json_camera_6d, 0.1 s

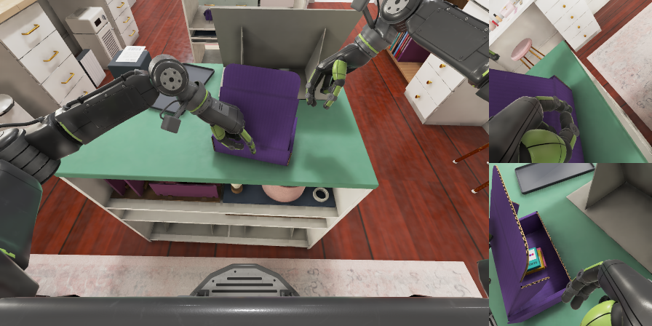R 189 -154 530, -26 93 27, -49 -37 79, 31, tips 15 24 125, 24 70 125, 6 70 125, -10 40 66, -21 39 60. L -39 -43 551, 0 55 84, -100 -3 2, 0, tips 33 -78 94, 29 -110 121, 5 -40 64, -10 -38 59, -22 -38 54. Base. Head 0 55. Camera 1224, 0 -57 -82
{"right": {"position": [0.189, -0.154, 0.530], "rotation": [-0.830, -0.075, -0.552, -0.491, -0.370, 0.789], "gripper": 0.031, "thumb": [0.015, 0.024, 0.125], "index": [0.024, 0.070, 0.125], "middle": [0.006, 0.070, 0.125], "ring": [-0.010, 0.040, 0.066], "little": [-0.021, 0.039, 0.060]}, "left": {"position": [-0.039, -0.043, 0.551], "rotation": [-0.032, 0.835, -0.549, -0.999, -0.026, 0.019], "gripper": 0.000, "thumb": [0.033, -0.078, 0.094], "index": [0.029, -0.110, 0.121], "middle": [0.005, -0.040, 0.064], "ring": [-0.010, -0.038, 0.059], "little": [-0.022, -0.038, 0.054]}, "base": [0.000, 0.000, 0.000], "head": [0.000, 0.960]}

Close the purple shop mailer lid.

{"right": {"position": [0.188, -0.159, 0.528], "rotation": [-0.786, 0.063, -0.615, -0.585, -0.397, 0.707], "gripper": 0.032, "thumb": [0.015, 0.023, 0.125], "index": [0.023, 0.070, 0.125], "middle": [0.006, 0.070, 0.125], "ring": [-0.010, 0.040, 0.065], "little": [-0.021, 0.039, 0.059]}, "left": {"position": [-0.039, -0.043, 0.551], "rotation": [-0.032, 0.835, -0.550, -0.999, -0.026, 0.019], "gripper": 0.000, "thumb": [0.032, -0.078, 0.094], "index": [0.028, -0.109, 0.122], "middle": [0.005, -0.040, 0.064], "ring": [-0.010, -0.037, 0.059], "little": [-0.021, -0.037, 0.055]}, "base": [0.000, 0.000, 0.000], "head": [0.003, 0.960]}
